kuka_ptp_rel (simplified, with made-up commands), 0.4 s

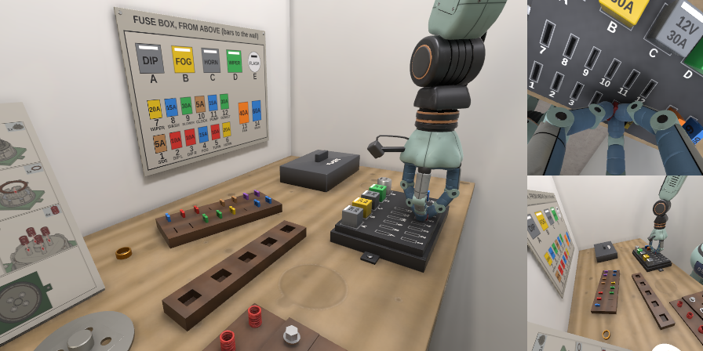R joints 46 15 138 15 22 43, 207 -234 47, 0 0 -100, -22 -98 0, 0, tips 0 -10 145, 5 4 144, -5 4 144. Torso joints 273. Base. Camera 241 308 282, 44 -84 -31, -89 -45 -4

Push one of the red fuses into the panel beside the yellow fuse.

PTP_REL {A1 0.08, A2 0.48, A3 -0.11, A4 0.37, A5 -0.34, A6 -0.46}
GRIP(15.8)
SET_thumb({thumb_x 0.0, thumb_y -7.8, thumb_z 6.8})
SET_index({index_x 0.1, index_y 6.9, index_z 3.2})
SET_middle({middle_x -0.1, middle_y 5.7, middle_z 2.3})
